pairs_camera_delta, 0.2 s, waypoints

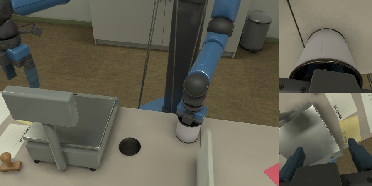R -359 -41 767, -1 76 65, -87 -32 37, 94. L 187 133 943, 4 71 70, -87 -33 37, 19. Camera 741, 1 -76 -65

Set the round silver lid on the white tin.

L: position x=+0 y=-3 z=-3 rotation rx=-0.1 ry=+0.0 rz=+0.0
